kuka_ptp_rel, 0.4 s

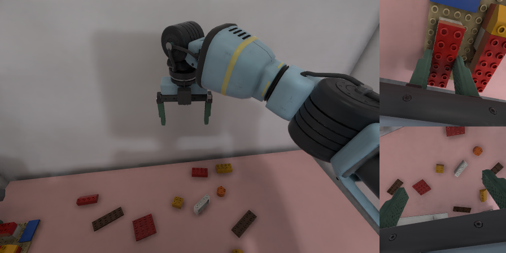R joints 115 0 -79 51 -94 101 -129, 594 -4 313, -1 0 -100, 0 -100 0, 110. L joints 107 74 -118 81 94 -58 -77, 426 569 50, -1 0 -100, -99 -13 1, 31. Torso joints 448. Base. Camera 175 -3 633, 77 -3 -63, -3 -100 0

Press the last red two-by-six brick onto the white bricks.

R: PTP_REL {A1 0.10, A2 -0.81, A3 -0.12, A4 -1.50, A5 -0.10, A6 -0.05, A7 -0.69}
L: PTP_REL {A1 -2.81, A2 -1.60, A3 -0.08, A4 -2.07, A5 1.00, A6 2.62, A7 -0.68}
L: GRIP(0.8)
